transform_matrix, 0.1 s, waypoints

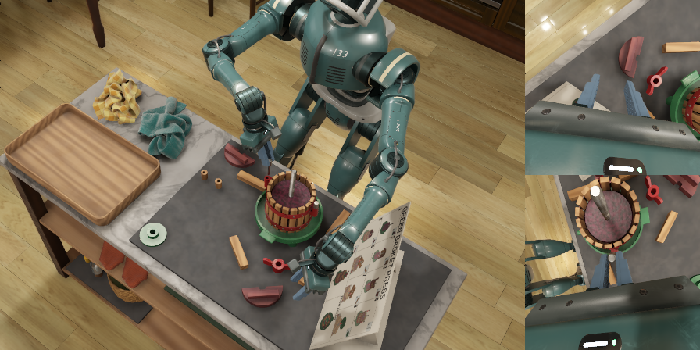R 472 119 247, -6 34 -94, 99 16 0, 13. L 664 425 154, 31 -25 -92, -63 -78 -1, 43. Base. Camera 1269 833 1594, -44 -41 -80, -71 70 4
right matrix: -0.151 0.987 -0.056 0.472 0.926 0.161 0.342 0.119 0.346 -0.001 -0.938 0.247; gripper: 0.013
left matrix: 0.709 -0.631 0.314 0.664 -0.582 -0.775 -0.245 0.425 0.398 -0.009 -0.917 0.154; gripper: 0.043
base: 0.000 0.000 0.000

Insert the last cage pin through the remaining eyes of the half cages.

right matrix: -0.150 0.987 -0.057 0.472 0.926 0.161 0.342 0.116 0.346 -0.001 -0.938 0.233; gripper: 0.000
left matrix: 0.709 -0.631 0.314 0.664 -0.582 -0.776 -0.245 0.425 0.398 -0.009 -0.917 0.155
base: -0.001 0.000 0.000
